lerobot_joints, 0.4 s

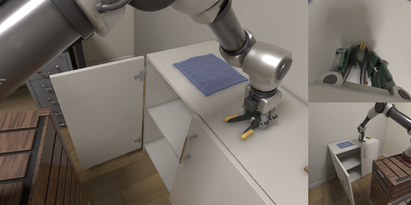R joints -23 54 77 -7 25 14, 1012 148 827, 39 10 -92, 25 -97 0, 51. Camera 559 -221 1303, 19 70 -69, 98 -21 6
{"j1.pos": -22.9, "j2.pos": 54.1, "j3.pos": 77.3, "j4.pos": -7.5, "j5.pos": 25.1, "j6.pos": 14.4, "grip.pos": 46}

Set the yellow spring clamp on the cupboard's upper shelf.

{"j1.pos": -24.4, "j2.pos": 48.8, "j3.pos": 81.7, "j4.pos": -9.3, "j5.pos": 28.0, "j6.pos": 17.1, "grip.pos": 37}
